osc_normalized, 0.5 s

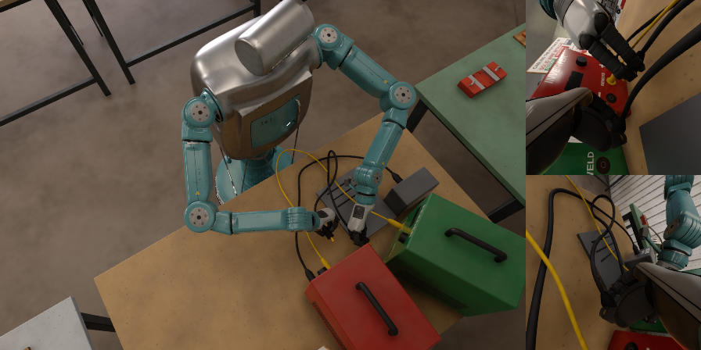R 532 -62 66, 37 3 -93, -8 100 0, 17, tips 16 29 124, 21 62 125, 5 62 125. L 619 18 66, 51 5 -86, -37 91 -17, 17, tips 15 -29 125, 21 -60 126, 5 -62 125. Base. Camera 720 -438 1334, -35 23 -91, 57 82 -1

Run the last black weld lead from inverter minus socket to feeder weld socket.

[0.000, 0.000, 0.000, 0.000, 0.000, 0.000, 0.94, 0.000, 0.000, 0.000, 0.000, 0.000, 0.000, 0.000, 0.000, 0.000, 0.050, 0.028, 0.000, 0.018, -0.042, 0.025, 0.95, 0.000, 0.000, 0.000, 0.000, 0.000, 0.000, 0.000, 0.000, 0.000, 0.000, 0.000, 0.000]
